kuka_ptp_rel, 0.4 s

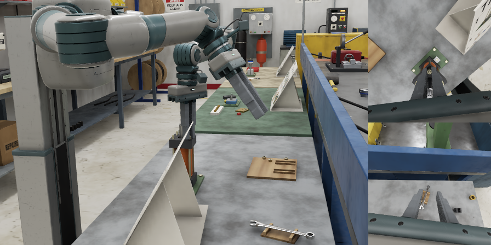R joints 84 60 -82 121 -125 83 73, 654 -342 333, 57 -10 -82, -18 -98 0, 38. L joints 81 9 -97 117 -102 87 69, 421 -55 190, 0 0 -100, -63 -78 0, 12. Torso joints 831. Base. Camera 675 -1420 561, -19 95 -23, 98 19 -3

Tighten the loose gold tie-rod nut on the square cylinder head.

R: PTP_REL {A1 0.00, A2 0.04, A3 0.01, A4 0.05, A5 0.00, A6 -0.01, A7 0.01}
L: PTP_REL {A1 2.31, A2 -0.16, A3 -2.39, A4 -0.03, A5 1.29, A6 -3.17, A7 -45.77}
L: GRIP(0.0)
